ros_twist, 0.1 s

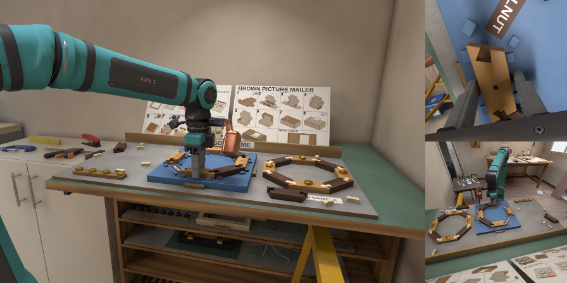R 503 -103 49, 0 0 -100, 98 21 0, 44. Base. Camera -138 -461 338, 87 42 -26, 44 -90 1

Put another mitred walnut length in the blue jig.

twist: {linear: {x: 0.001, y: -0.003, z: 0.039}, angular: {x: 0.00, y: 0.00, z: 0.00}}
gripper: {position: 0.050}
cmd_vel: {linear: {x: 0.000, y: 0.000}, angular: {z: 0.00}}
